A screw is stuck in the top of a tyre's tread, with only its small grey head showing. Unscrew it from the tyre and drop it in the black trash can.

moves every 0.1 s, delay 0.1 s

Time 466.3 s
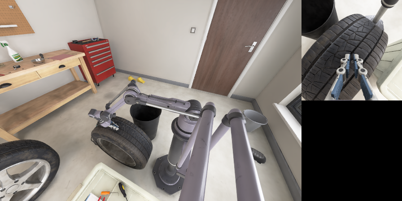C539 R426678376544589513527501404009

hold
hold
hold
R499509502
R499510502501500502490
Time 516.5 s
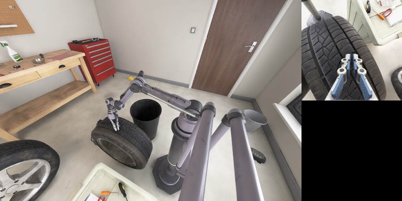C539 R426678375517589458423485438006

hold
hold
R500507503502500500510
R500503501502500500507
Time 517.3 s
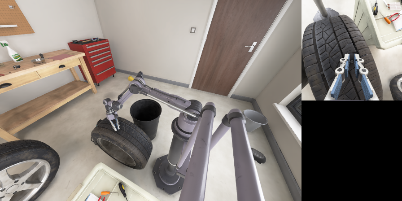C539 R427677375521590462430487430013

R501498501499510501500
R500500500499509501500
R500501500499505501500
R500501501
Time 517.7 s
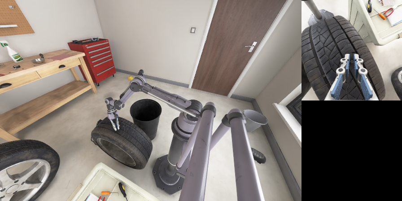C539 R427677375516590459422486439010

hold
hold
hold
R500503500
R500505500
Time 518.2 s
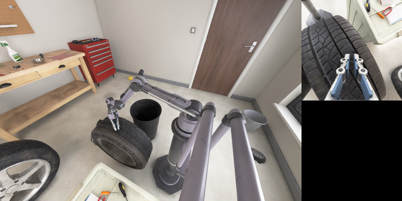C539 R427677375514590458421485441010

R500506500
R500508500500501500500
hold
hold
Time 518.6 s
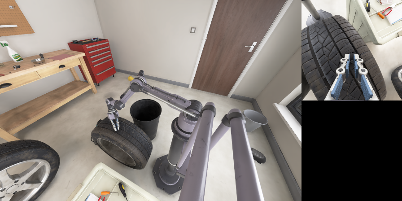C539 R426678375514589457420485442010

R500509500
R500510500501500500490
hold
hold
hold
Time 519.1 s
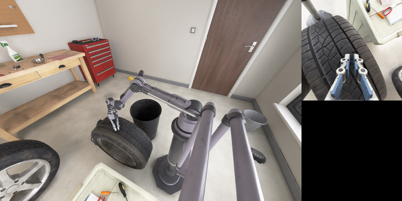C539 R426678375515589457420485441008

hold
hold
hold
hold
R501510502502492500500
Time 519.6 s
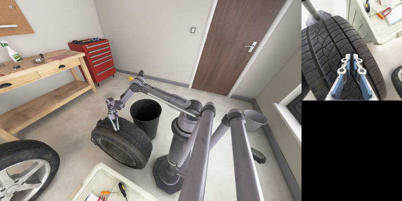C539 R426678375514589457420484442006

R501510503502485500500
R501511504503482500500
R501510504504481500500
R501510504504481500500
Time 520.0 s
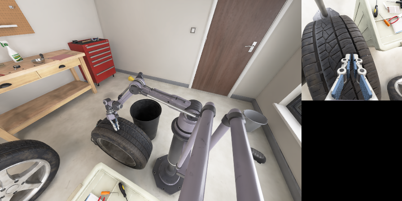C539 R427678375523589461435485426006

R500510504503482500500
R500511504503489500500
hold
R500511504502499501500
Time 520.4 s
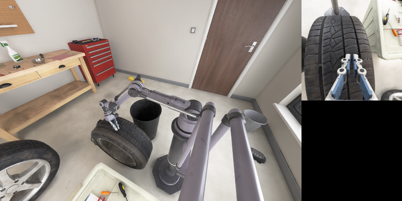C539 R427678376531590468450487414006

hold
R500511504502498501500
R500511504503492501500
R500510504503485501500
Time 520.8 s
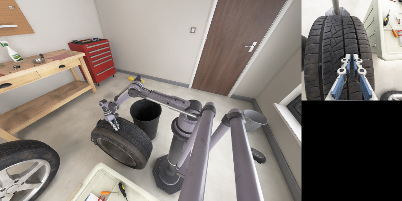C539 R427678376532589469453487413006

R499510505503482501500
R499510505503481501500
R499510505504481501500
R498510505503481501500
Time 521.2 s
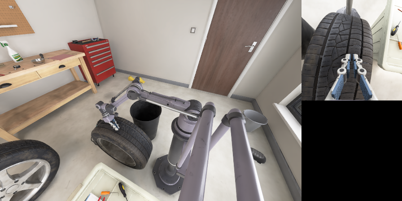C539 R427678376539590480478488403006

R498510505503481501500
R498510505503482502500
R498510505502489502500
R498510504502496502500
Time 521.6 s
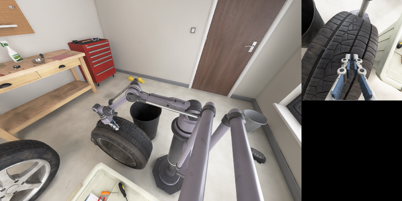C539 R426678376543590492503490401006

hold
R498510504
R498510504502498502500
R498510504502492502500
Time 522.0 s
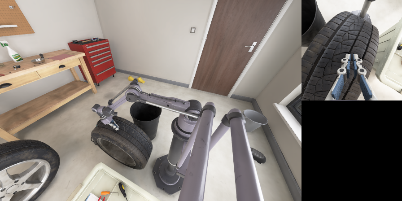C539 R426678376544590493505490401006

R497510505502485502500
R497510505502481501500
R497510504502482501500
R497510504502489502500
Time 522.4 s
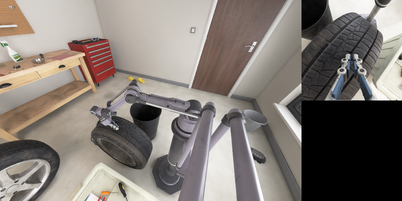C539 R426678377545589503526491404006

R496510503501495503500
hold
hold
hold
hold
